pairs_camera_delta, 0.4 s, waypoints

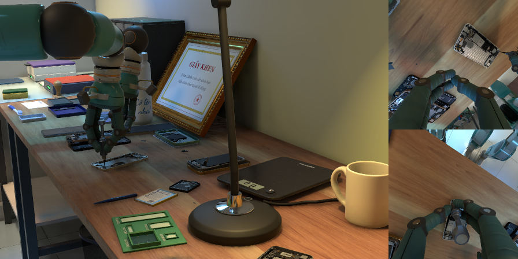R -203 35 1213, -8 97 23, -86 -18 48, 3, tips 0 -10 144, 12 8 146, -12 12 145. L -194 3 1367, -18 98 1, -34 -5 -94, 0, tips 0 4 145, 12 -4 146, -12 -5 146. Base. Camera 391, -2 -97 -25

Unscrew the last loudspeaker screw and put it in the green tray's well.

R: position x=+0 y=+3 z=+1 grip=-3 thumb thumb_x=+0 thumb_y=+14 thumb_z=-7 index index_x=+0 index_y=-6 index_z=-2 middle middle_x=+0 middle_y=-17 middle_z=-8 | L: position x=+0 y=+0 z=+0 thumb thumb_x=+0 thumb_y=-2 thumb_z=-1 index index_x=+0 index_y=+1 index_z=-1 middle middle_x=+0 middle_y=+1 middle_z=+0 | base forward=+0 left=+0 turn_left=+0.0
